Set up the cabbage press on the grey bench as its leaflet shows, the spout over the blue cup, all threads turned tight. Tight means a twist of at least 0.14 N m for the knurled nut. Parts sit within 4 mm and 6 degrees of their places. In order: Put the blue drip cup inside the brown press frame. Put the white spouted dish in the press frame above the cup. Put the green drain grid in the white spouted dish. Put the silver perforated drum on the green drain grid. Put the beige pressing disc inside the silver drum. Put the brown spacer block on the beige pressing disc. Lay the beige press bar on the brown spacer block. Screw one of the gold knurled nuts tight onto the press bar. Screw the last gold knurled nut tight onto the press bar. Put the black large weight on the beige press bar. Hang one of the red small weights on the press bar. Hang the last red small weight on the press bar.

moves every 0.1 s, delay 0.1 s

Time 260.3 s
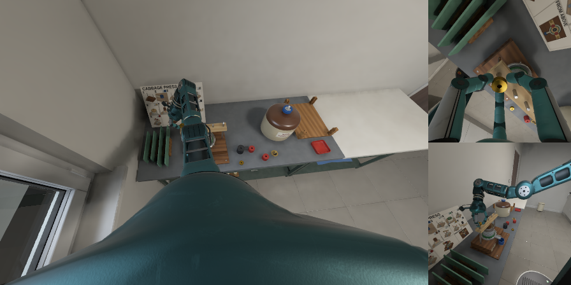C560 R451666376500600500584500554028t500478653i519511653m480512653e479605321

R500500500500515500500t500513494i485491491m517490491
R501500500500540499500t500511495i488493493m516491492
R501499500500554500500
R500499500500557500500t500513494i486492492m518489490
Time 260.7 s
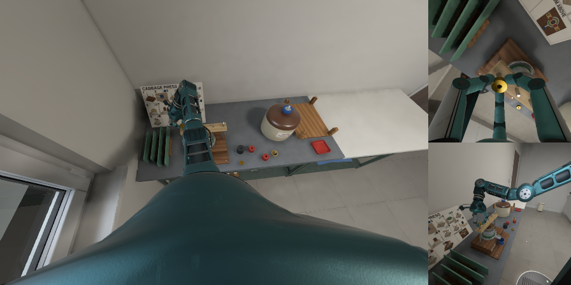C560 R451666377500600500599500515024t500480652i517510651m481511652e481615315

R500499499500558500500t500515492i483491490m521488488
R500499499501558500500t500516492i481489489m523487487
R499499499501558500500
R499499499501556500500t500513494i485491491m518489490
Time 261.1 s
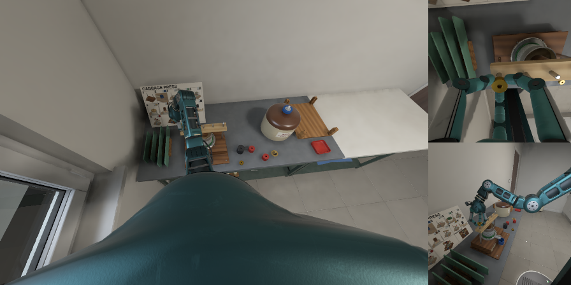C560 R451666376500600500578500437023t500481652i517510651m481511652e480626304

R499499499501540500500t500505498i494497497m507496497
R498499500500518500500t500499500i501500500m499500500
R498499500500487499500t500499500m499501500
R499500499500460499500t500498500i501500500m499501500
